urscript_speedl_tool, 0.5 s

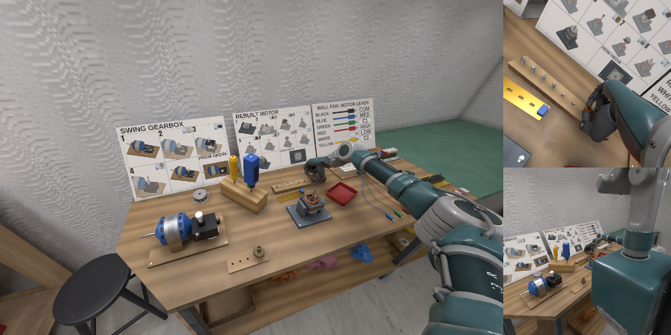R 267 495 590, -11 99 -1, -47 -4 88, 2, tips 18 34 106, 18 58 108, 6 44 67, -10 41 59, -22 41 54. Base. Head -9 36. Camera 1362, 0 59 81, 100 0 0

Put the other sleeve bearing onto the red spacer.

speedl(in_tool([0.096, -0.079, -0.111, -0.01, 0.00, 0.05]), a=5)
rq_move(254)
set_thumb([0.000, 0.000, 0.000])
set_index([0.000, 0.000, 0.000])
set_middle([0.000, 0.000, 0.000])
set_ring([0.000, 0.000, 0.000])
set_little([0.000, 0.000, 0.000])
set_base([0.000, 0.000, 0.000])
set_head([0.00, 0.00])
